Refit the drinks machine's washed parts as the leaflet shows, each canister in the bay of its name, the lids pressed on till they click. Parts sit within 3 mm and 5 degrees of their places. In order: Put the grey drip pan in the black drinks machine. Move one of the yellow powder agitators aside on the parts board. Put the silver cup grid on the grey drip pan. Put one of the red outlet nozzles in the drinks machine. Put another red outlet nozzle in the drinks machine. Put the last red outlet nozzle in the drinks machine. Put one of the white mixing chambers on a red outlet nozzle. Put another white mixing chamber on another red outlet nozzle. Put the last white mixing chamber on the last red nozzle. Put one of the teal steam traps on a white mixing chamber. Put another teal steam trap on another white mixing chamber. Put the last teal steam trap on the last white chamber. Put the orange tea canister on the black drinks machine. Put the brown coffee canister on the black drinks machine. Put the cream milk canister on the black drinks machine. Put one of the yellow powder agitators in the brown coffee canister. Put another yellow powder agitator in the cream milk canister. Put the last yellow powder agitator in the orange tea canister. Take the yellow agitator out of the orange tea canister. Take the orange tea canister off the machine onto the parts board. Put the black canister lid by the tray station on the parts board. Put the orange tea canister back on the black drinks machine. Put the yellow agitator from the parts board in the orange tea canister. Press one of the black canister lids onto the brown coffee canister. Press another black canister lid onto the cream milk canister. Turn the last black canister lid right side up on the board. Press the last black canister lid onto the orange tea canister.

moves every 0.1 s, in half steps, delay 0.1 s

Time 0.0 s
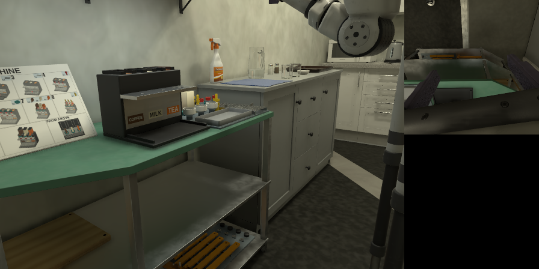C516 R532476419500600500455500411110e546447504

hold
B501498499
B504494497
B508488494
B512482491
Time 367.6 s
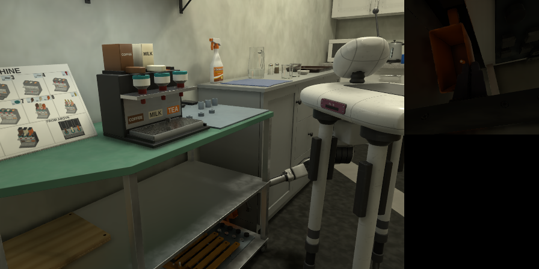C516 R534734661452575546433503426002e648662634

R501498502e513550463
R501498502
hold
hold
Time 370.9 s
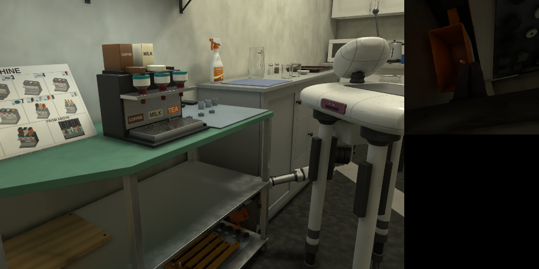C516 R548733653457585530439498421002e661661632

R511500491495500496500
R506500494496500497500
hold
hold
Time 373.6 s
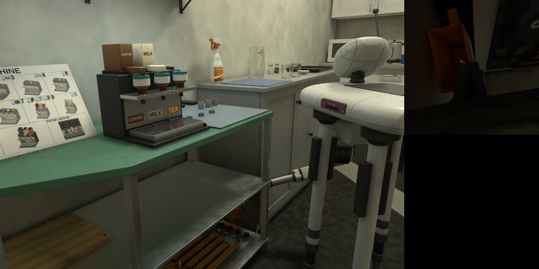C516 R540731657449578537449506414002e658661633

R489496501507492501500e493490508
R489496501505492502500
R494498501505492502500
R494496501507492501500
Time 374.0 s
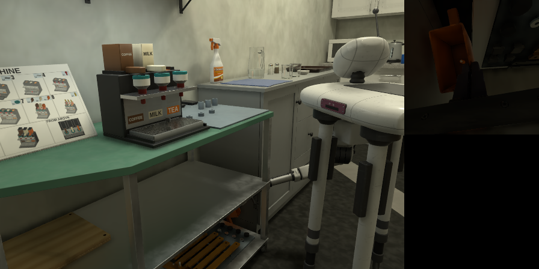C516 R538730657446576537454510412002e657659634

R493498499507492501500
R493498499506492499500
R493498499504492500500
R493496499505492502500
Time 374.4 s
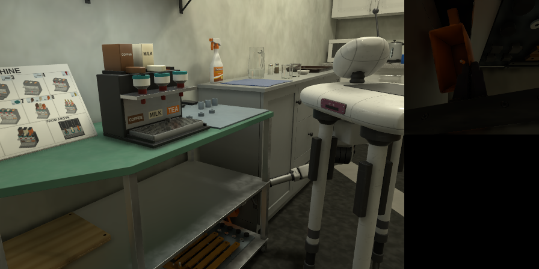C516 R537730657444574537459514410002e656658635

R495496498507492501500
R497496499507492501500
R496496497506492499500
R497496499506492499500
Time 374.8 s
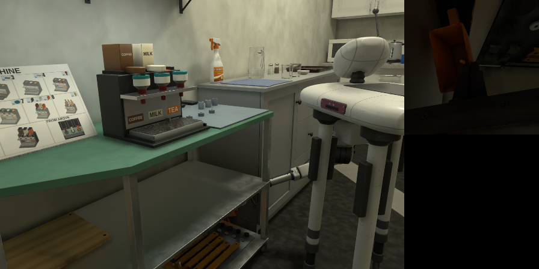C516 R536730657442573536464517408002e656658635

R497496499507492501500
R497498499505492502500
R497496499504492500500
R499496498506492499500
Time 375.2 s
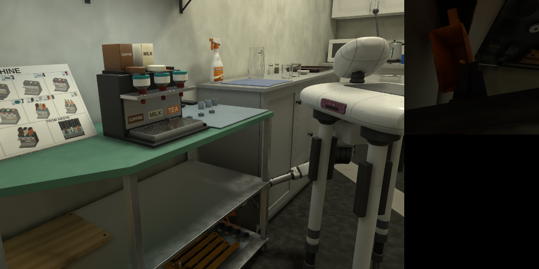C516 R535729657440571536470521407002e656656637

R499494498507492501500
R499496498507492501500
R499494498507492501500
R500494496505492502500
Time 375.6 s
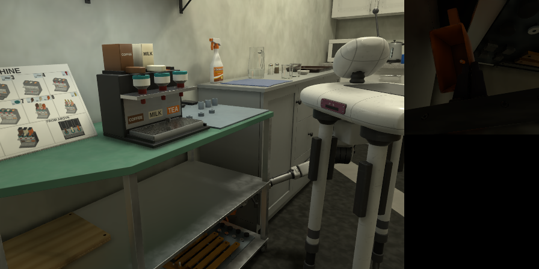C516 R535728657438570535475525407002e656655637

R501494497504492500500
R501494497506492499500
R499494498507492501500
R499494498505492502500
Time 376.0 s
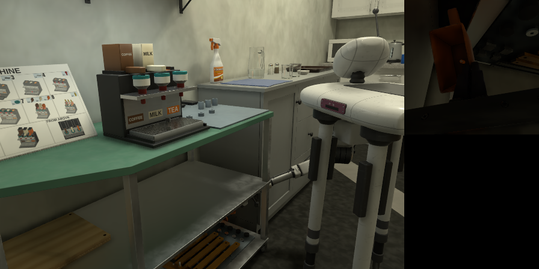C516 R535727656436569534481530406002e657653638

R499494498504492500500
hold
hold
R502500499501500502500
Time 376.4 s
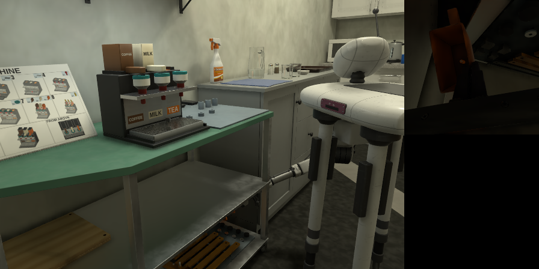C516 R534726656435568533485532406002e657652639

hold
hold
hold
Re505518488
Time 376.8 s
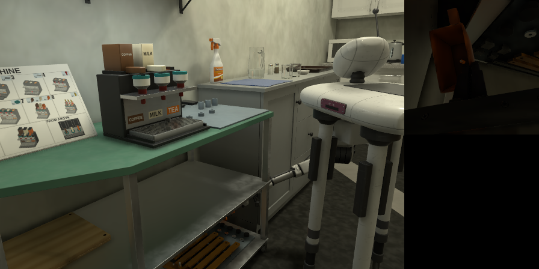C516 R535726656435568533485532406002e657653638

R498498501e515542473
R499498503e518556462
Re517560456
R499496503e515560453
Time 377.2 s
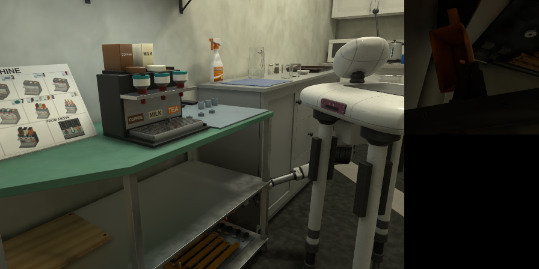C516 R535726656435568533486532406002e660662632

Re509554454
hold
hold
hold
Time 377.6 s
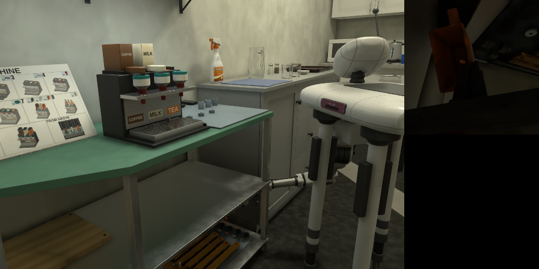C516 R535726656435568533485532406002e661669626

hold
R505500497501498497500
R508504493502496495500
R508504493502496492500
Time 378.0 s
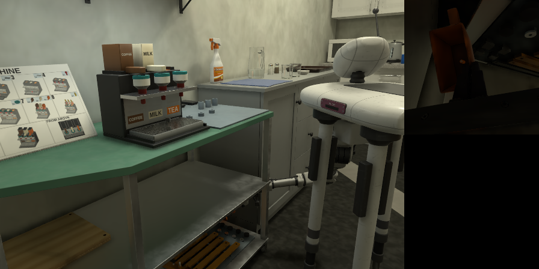C516 R536727655436569533487532406002e662668627

R507504492501496493500
R509504492501496493500
R510504494501494493500
R509504492502494492500
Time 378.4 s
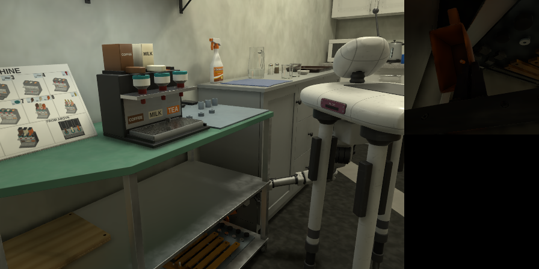C516 R537728654439573531492533406002e662665629

R509504492502494492500
R509504492502494495500
R510502494502492495500
R509502492502492495500
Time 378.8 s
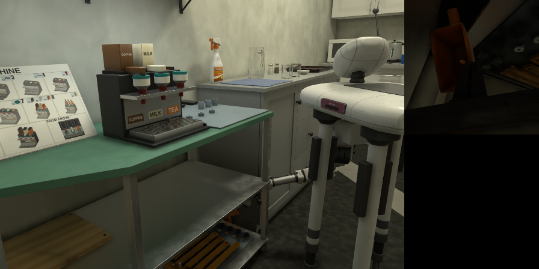C516 R539729652441576529498534406002e662662631

R509502492502492495500
R509502492502494495500
R510500494502492495500
R509500492503492496500
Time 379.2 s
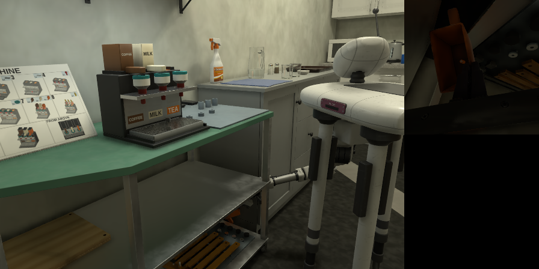C516 R541729651443578526505535406002e662659633

R509500492503492496500
R511502491503492496500
R512500493503492496500
R512500493501492497500
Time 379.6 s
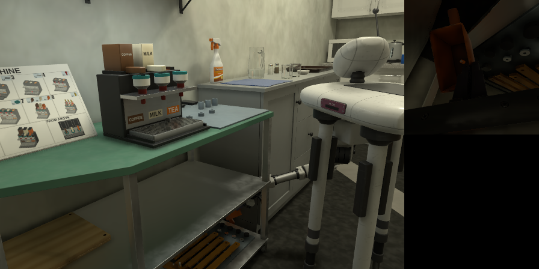C516 R543729649444579524511536407002e663657634

R513498490501490497500
R513498490501490497500
R513498490502490499500
R512498493502492499500
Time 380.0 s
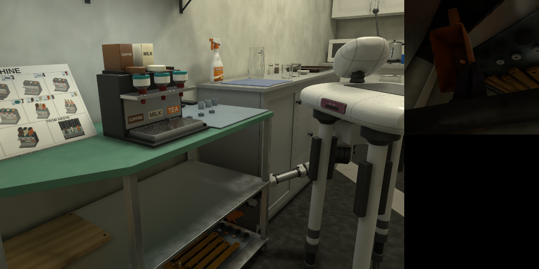C516 R546729647444580520519536409002e665653636

R512496493502492499500
R509494492503490501500
R508492493503490501500
R506492494504492500500
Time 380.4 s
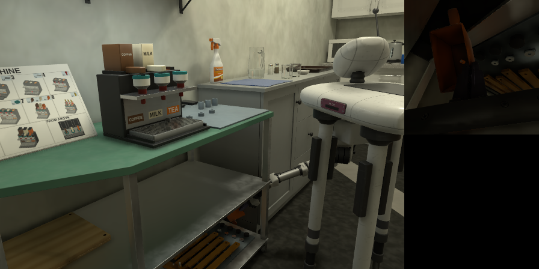C516 R548729646443580518524537410002e667651637

R505492493503492501500
R507492492503490501500
R508492493503490501500
R508492493504492500500
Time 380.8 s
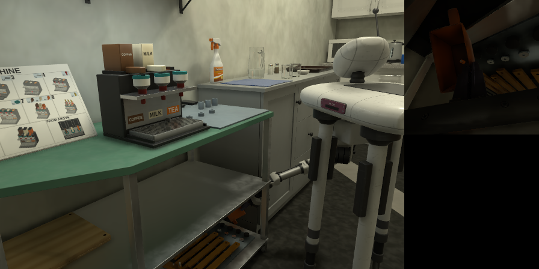C516 R550727644442580516531539413002e668647638

R506492494503492501500
hold
R502496499501498502500
hold
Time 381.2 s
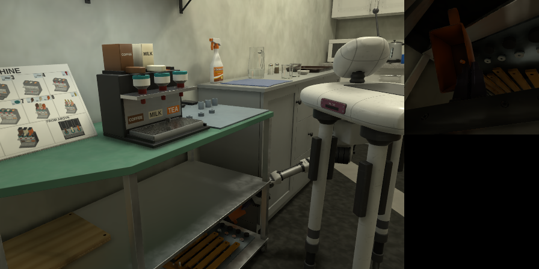C516 R551726643441580514534540415002e669645639

R500500500
hold
Re510526485
R498498501e519550469
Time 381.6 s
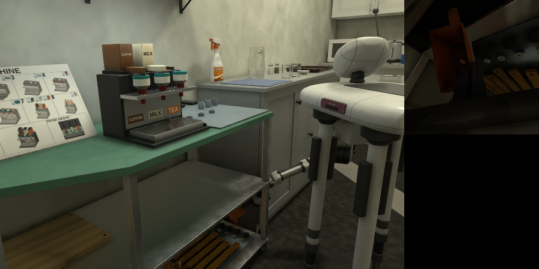C516 R551726643441579515534541415002e669645639

R499496503e520564459
Re518564454
R500498500503500501500e514566451
R498498501e510564448
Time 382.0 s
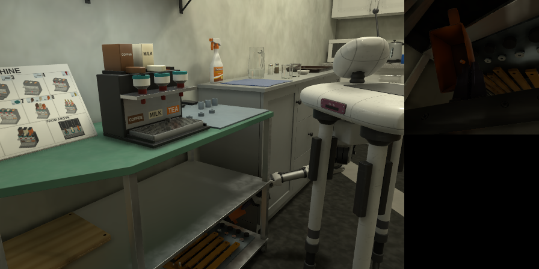C516 R551726643441580515534541415002e674660629

Re505546463
hold
hold
R500502500503498501500
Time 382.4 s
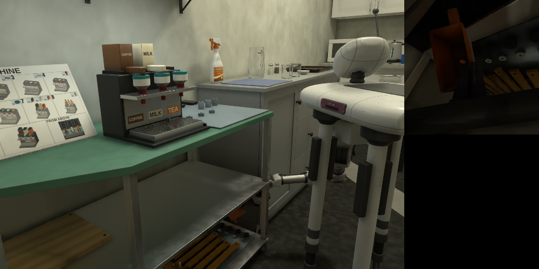C516 R551726643441580515534541415002e674666624

R501506502504496500500
R501508502506494499500
R501506502507492501500
R500506500507492501500
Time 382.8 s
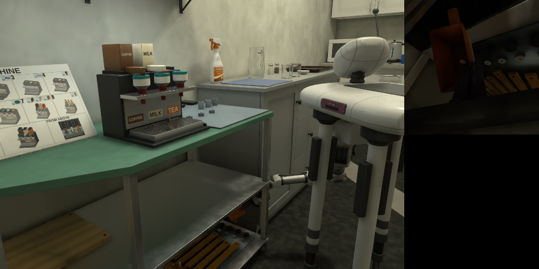C516 R551727644441580515537543418002e674665625

R503506501506492499500
R503504498505494497500
R504500500505494497500
R505500497505492497500
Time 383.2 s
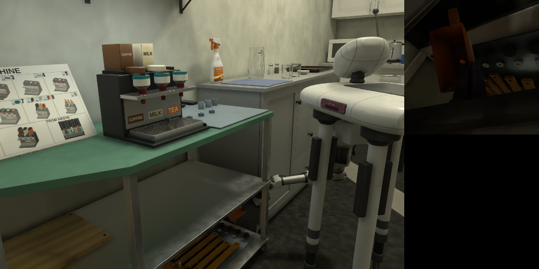C516 R551728644442580516542546422002e674664626

R506500499505492497500
R507500501505492497500
R507500501505492497500
R508502498505492497500
